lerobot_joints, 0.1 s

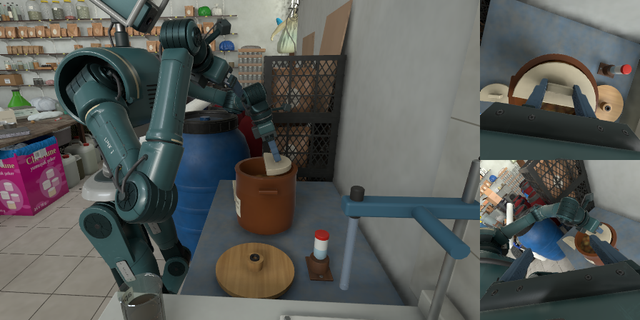R joints 40 41 3 139 -77 89 23, 322 -125 490, 25 85 -46, 84 -43 -33, 110. L joints 70 15 -74 98 -129 99 76, 487 4 252, 35 0 -94, 1 -100 0, 48. Torso joints 470. Base. Camera 394 -862 542, -3 94 -33, 100 3 -1
{"right_j1.pos": 40.1, "right_j2.pos": 40.6, "right_j3.pos": 3.5, "right_j4.pos": 138.9, "right_j5.pos": -76.7, "right_j6.pos": 88.9, "right_j7.pos": 22.8, "right_grip.pos": 100, "left_j1.pos": 69.7, "left_j2.pos": 14.5, "left_j3.pos": -73.7, "left_j4.pos": 98.5, "left_j5.pos": -129.0, "left_j6.pos": 98.5, "left_j7.pos": 75.7, "left_grip.pos": 43, "t1.pos": 470.3, "forward.pos": 0.0, "left.pos": 0.0, "turn_left.pos": 0.0}

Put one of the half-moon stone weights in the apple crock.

{"right_j1.pos": 40.1, "right_j2.pos": 40.6, "right_j3.pos": 3.5, "right_j4.pos": 139.0, "right_j5.pos": -76.7, "right_j6.pos": 88.9, "right_j7.pos": 22.8, "right_grip.pos": 100, "left_j1.pos": 68.3, "left_j2.pos": 14.7, "left_j3.pos": -74.9, "left_j4.pos": 97.6, "left_j5.pos": -130.5, "left_j6.pos": 96.6, "left_j7.pos": 75.5, "left_grip.pos": 34, "t1.pos": 470.5, "forward.pos": -0.2, "left.pos": -0.1, "turn_left.pos": 0.0}
